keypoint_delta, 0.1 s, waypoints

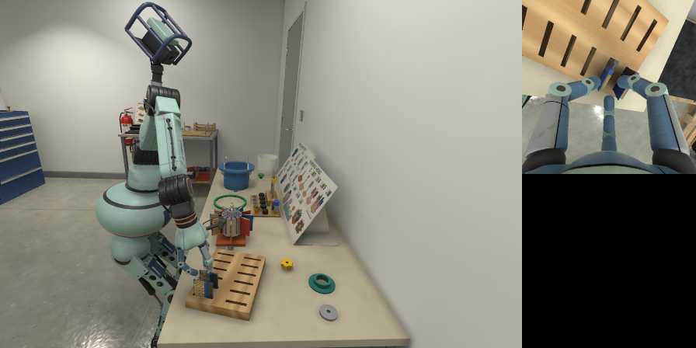R -148 512 610, 26 96 -5, -20 0 -98, 30, tips 0 -23 147, 20 11 147, -19 11 146. Base. Camera 612, 2 33 95, 100 -5 0

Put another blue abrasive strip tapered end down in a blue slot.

R500506502500500505500500495t500500500i500500500m500500500 B500500500
